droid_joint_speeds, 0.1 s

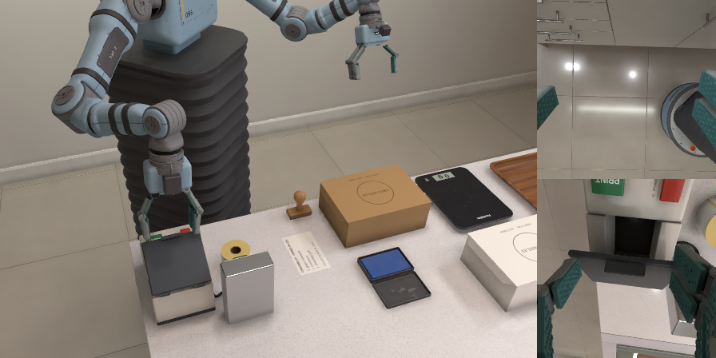R joints 14 64 91 -128 101 -141, 348 -545 1058, 6 -21 -98, 66 74 -11, 85. L joints 46 13 80 30 -108 143, 541 223 1084, 29 -30 -91, -68 -73 2, 120. Torso joints 485. Camera 851 -1136 1780, -34 71 -62, 90 43 0

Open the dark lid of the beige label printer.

[-0.71, 0.47, 0.85, 0.10, -0.33, 1.18, 0.29, 0.00, 0.00, 0.01, 0.00, 0.00, 0.00, 0.00, 0.000]
